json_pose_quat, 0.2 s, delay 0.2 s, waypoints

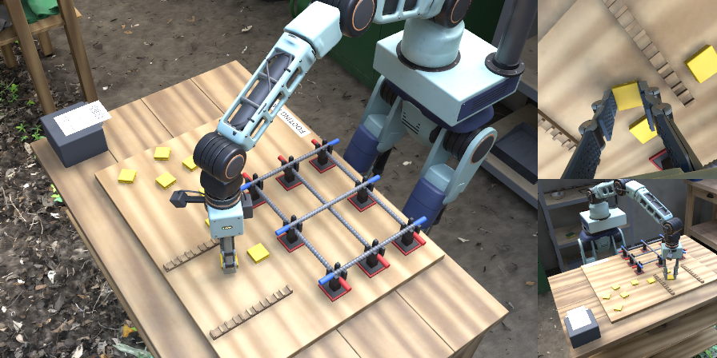R 681 135 892, 0 0 -100, -43 -90 0, 33. Base. Camera 1027 765 1893, -39 -55 -73, -82 57 0
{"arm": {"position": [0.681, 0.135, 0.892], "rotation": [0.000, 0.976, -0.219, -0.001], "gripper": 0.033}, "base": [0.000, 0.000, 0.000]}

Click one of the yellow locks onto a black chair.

{"arm": {"position": [0.625, 0.205, 0.944], "rotation": [0.002, 0.992, -0.127, 0.000], "gripper": 0.000}}
